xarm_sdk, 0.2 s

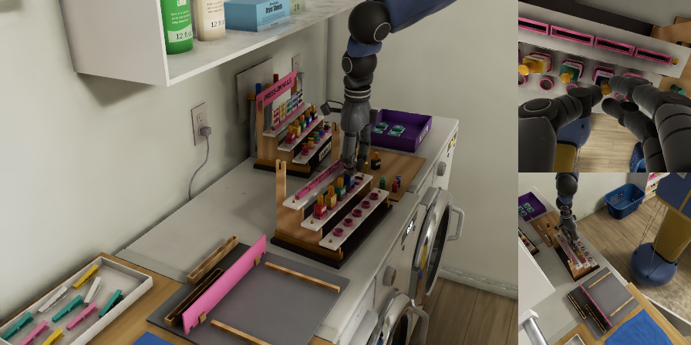R 832 -237 163, 3 -5 -100, 10 -99 5, 2, tips 0 -13 176, 15 14 178, -15 7 177. Camera 431 815 720, 48 -75 -46, -85 -53 -4
arm.set_servo_cartesian([832.4, -236.9, 163.0, 177.0, -1.2, 5.9])
arm.set_gripper_position(9)
arm.move_thumb(0.0, -13.3, 176.5)
arm.move_index(15.2, 14.2, 178.3)
arm.move_middle(-15.2, 7.3, 176.7)

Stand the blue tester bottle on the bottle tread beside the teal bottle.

arm.set_servo_cartesian([832.2, -236.6, 161.4, 176.7, -1.5, 7.4])
arm.set_gripper_position(0)
arm.move_thumb(0.0, -9.8, 175.2)
arm.move_index(15.2, 7.4, 176.2)
arm.move_middle(-15.2, 8.0, 176.1)
